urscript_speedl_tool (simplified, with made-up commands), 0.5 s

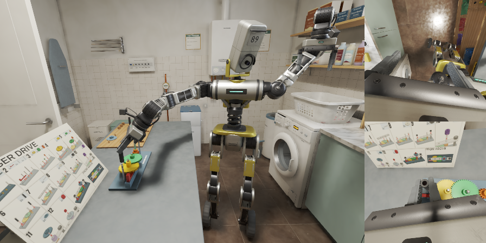R -266 329 654, -66 73 -15, -23 0 97, 16. L 597 42 837, 0 100 0, -95 0 30, 110. Base. Camera 507, -1 32 95, 100 3 0

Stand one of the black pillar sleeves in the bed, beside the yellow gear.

right: speedl(in_tool([-0.002, -0.011, 0.002, 0.00, 0.00, 0.00]), a=5)
right: rq_move(255)
left: speedl(in_tool([0.000, 0.000, 0.000, 0.00, 0.00, 0.00]), a=5)
left: rq_move(0)
set_base([0.000, 0.000, 0.000])
